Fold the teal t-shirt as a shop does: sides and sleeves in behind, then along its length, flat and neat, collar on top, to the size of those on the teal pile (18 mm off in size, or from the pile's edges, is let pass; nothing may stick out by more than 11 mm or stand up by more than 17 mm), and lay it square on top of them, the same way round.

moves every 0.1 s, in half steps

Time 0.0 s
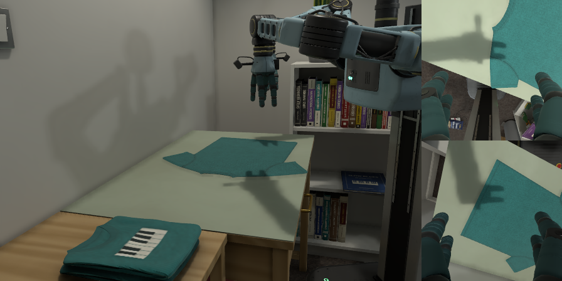C514 R562533634500600500510500400112t519434631i519566631m481566631r481434631e637461640 L543533531500600500490500599112t519566631i519434631m481434631r481566631e567489459

R501498498 L501498498
L498494486499498504500
L490488464497498510500
L481482442496496518500
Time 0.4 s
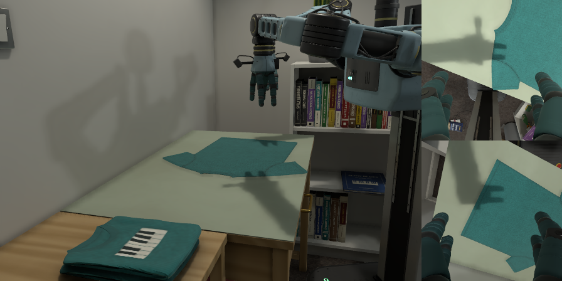C514 R562533634500600500510500400112t519434631i519566631m481566631r481434631e637461641 L542532528497600499489501599112t519566631i519434631m481434631r481566631e567489458

L473476423494494523500
L469472410493492528500
L465468399493492532500
L461466391490492535500
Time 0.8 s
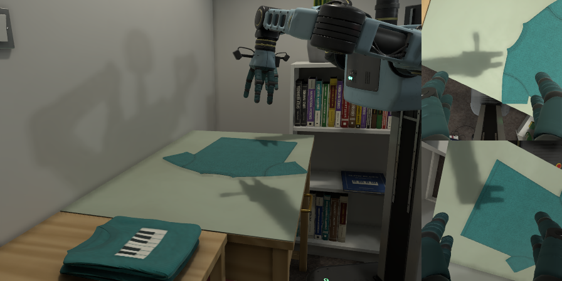C514 R562533634500600500510500400112t519434631i519566631m481566631r481434631e637461641 L536528514482598496485502599112t519566631i519434631m481434631r481566631e571486447

L459464384490490538500
L458462378489490540500
L456460374489488540500
L464468396491490534500
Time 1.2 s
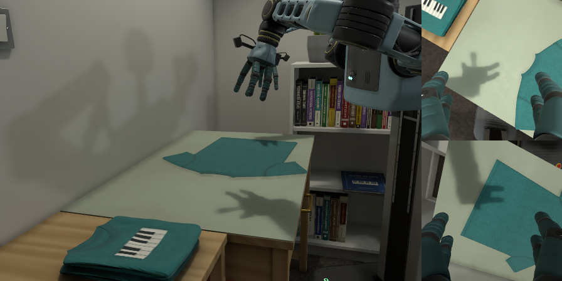C514 R562533634500600500510500400112t519434631i519566631m481566631r481434631e636461641 L528522495461592489479503598112t519566631i519434631m481434631r481566631e578484433

L478480434
hold
R503500500
hold
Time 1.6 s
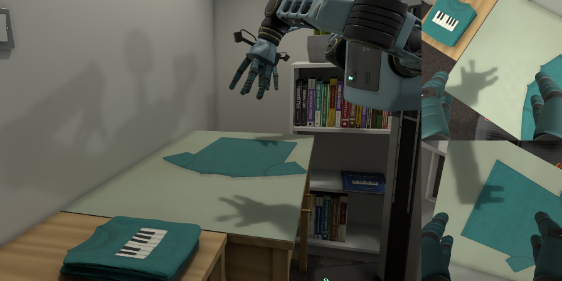C514 R562533634500600500510500401112t519434631i519566631m481566631r481434631e636461641 L526520489456589487477503597112t519566631i519434631m481434631r481566631e582484428

hold
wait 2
L504498498
L505498496
hold
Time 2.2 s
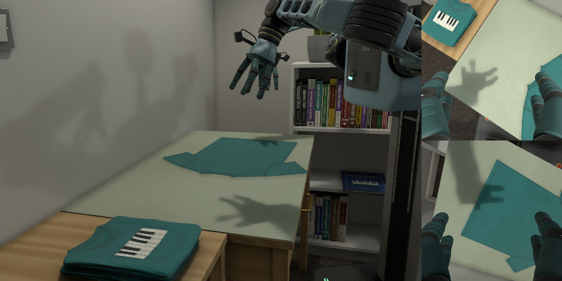C514 R562533634500600500510500401112t519434631i519566631m481566631r481434631e637461641 L526520489456589487477503597112t519566631i519434631m481434631r481566631e582484428

hold
hold
L499498492499500502500
L486488459497498513500
L472476419495494526500
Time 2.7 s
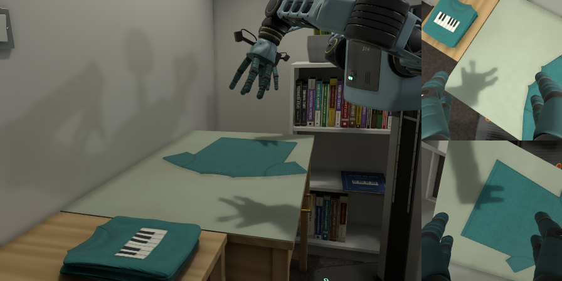C514 R562533634500600500510500400112t519434631i519566631m481566631r481434631e637461641 L525520488454588486476503597112t519566631i519434631m481434631r481566631e582484427

L461466391493492535500
L458464378490490538500
L457464380490490538500
L457466386490490538500
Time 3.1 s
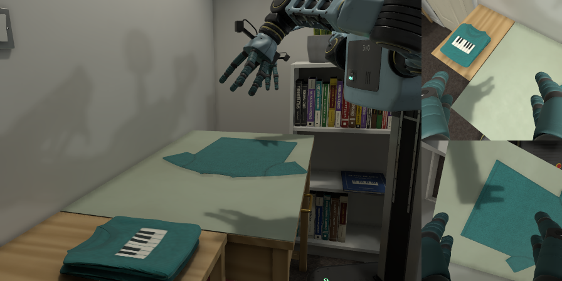C514 R562533634500600500510500400112t519434631i519566631m481566631r481434631e637461641 L518514470439577480471502596112t519566631i519434631m481434631r481566631e591486417

L461466394490490535500
L465470402491490534500e551512464
L469472413492492529500
L475478425493494525500
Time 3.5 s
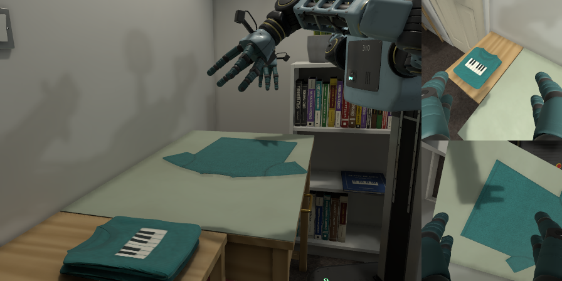C514 R562533634500600500510500401112t519434631i519566631m481566631r481434631e637462641 L511509453427563474466500594112t519566631i519434631m481434631r481566631e600488411

L484484449495496516500
hold
L499496489
hold
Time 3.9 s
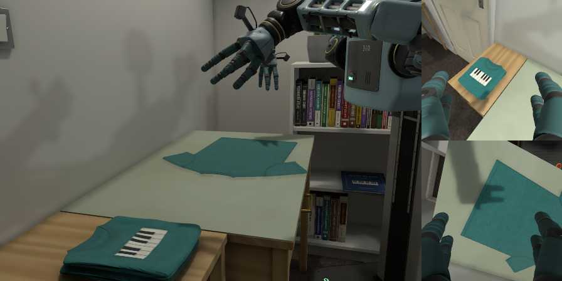C514 R562533634500600500510500400112t519434631i519566631m481566631r481434631e637462641 L509507447424558471465500594112t519566631i519434631m481434631r481566631e603489409

hold
hold
R502500491500496500500t500512500i500488500m500488500r500512500 L509504505503494500500t500488500i500512500m500512500r500488500
R499502484500490500500 L515508509506488499500
R498504476500484500500t500511500i500489500m500489500r500511500 L523512516511484499500t500489500i500511500m500511500r500489500
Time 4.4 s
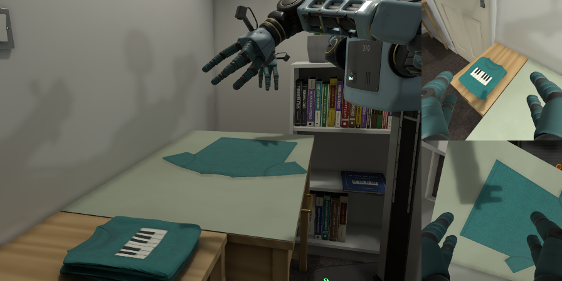C514 R562533633500600500512500401097t519444632i519557632m481557632r481443632e636462641 L510508447424558470462499593098t519557632i519442632m481442632r481558632e603489409

R497506472500482500500t500510499i500490499m500490499r500510499 L528514517512480497500t500489499i500510499m500510499r500489499
R496506469500480500500t500511500i500490500m500490500r500510500 L531518519514478495500t500489500i500511500m500511500r500489500
R496506466500478500500t500511500i500489500m500489500r500511500 L532520520515476497500t500489500i500511500m500511500r500489500
R495508464500476500500t500512500i500489500m500489500r500511500 L534522521516474495500t500488500i500512500m500512500r500488500
